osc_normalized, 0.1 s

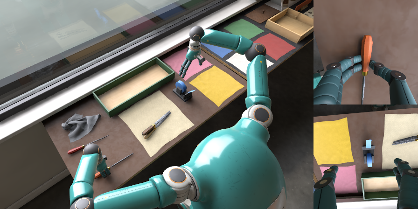R 543 -274 250, 0 0 -100, 0 100 0, 126, tips 0 -75 146, 12 74 147, -12 74 147. L 431 417 17, 0 -1 -100, 100 -2 0, 14, tips 0 15 144, 12 -16 146, -12 -16 145. Base. Camera -69 425 1119, 49 -35 -80, -61 -79 -2

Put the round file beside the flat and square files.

[0.000, 0.000, 0.000, 0.000, 0.000, 0.000, -1.00, 0.000, 0.000, 0.000, 0.000, 0.000, 0.000, 0.000, 0.000, 0.000, 0.000, 0.000, 0.031, 0.000, 0.000, 0.000, 1.00, 0.000, 0.000, 0.000, 0.000, 0.000, 0.000, 0.000, 0.000, 0.000, 0.000, 0.000, 0.000]
